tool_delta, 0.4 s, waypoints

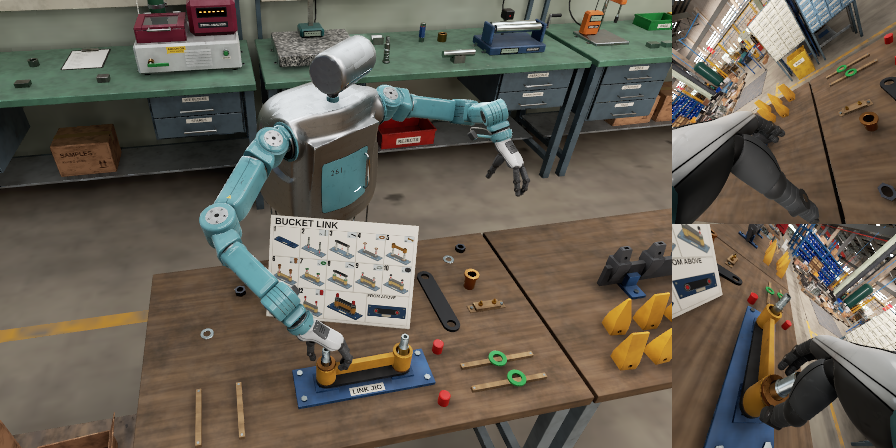R -4 1012 742, 1 100 0, 96 -1 -27, 58, tips 15 10 124, 24 83 126, 7 83 125. L 541 846 1288, 0 100 0, -61 0 79, 96, tips 15 12 123, 24 -106 124, 7 -106 125. Base. Camera 1118, 1 62 79, 100 -2 0

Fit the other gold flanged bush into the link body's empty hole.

R499500466501500500499t500501500i500500500m500501501 L531483532500500509470t500480501i500519501m500520500
